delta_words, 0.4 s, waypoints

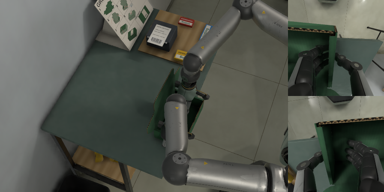R 108 1539 871, -3 100 2, -43 0 -90, 47, tips 0 -33 145, 23 36 147, 0 31 146, -23 35 147. L 21 1538 684, -11 99 0, -42 -5 -90, 5, tips 0 1 142, 23 -22 145, 0 -22 145, -23 -22 145. Base. Camera 2371, -4 86 51, 100 5 0

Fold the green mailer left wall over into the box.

R right 2 down 1 away 6 tipaway 0 close 14t500508500i500492500m500492500r500493500 L right 1 down 4 near 1 tipaway 0 close 5t500493497i500503499m500503499r500504499 B500500500
